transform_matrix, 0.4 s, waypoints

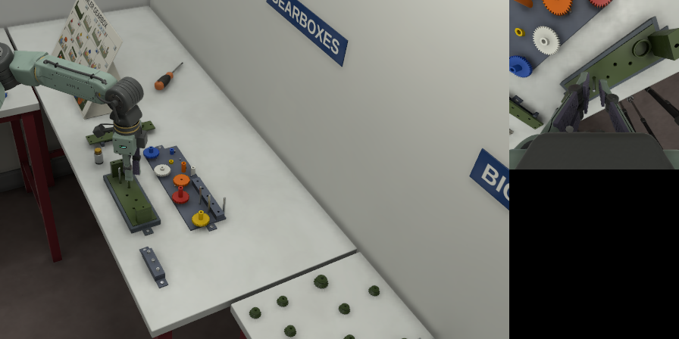R 634 -152 879, 1 0 -100, -85 -53 -1, 16. Base. Camera -121 -1043 1921, 63 41 -66, 61 -78 9
matrix: 0.532 -0.847 0.009 0.634 -0.847 -0.532 0.003 -0.152 0.002 -0.009 -1.000 0.879; gripper: 0.016
base: 0.000 0.000 0.000

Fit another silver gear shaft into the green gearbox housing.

matrix: 0.532 -0.847 0.009 0.650 -0.847 -0.532 0.003 -0.183 0.002 -0.009 -1.000 0.932
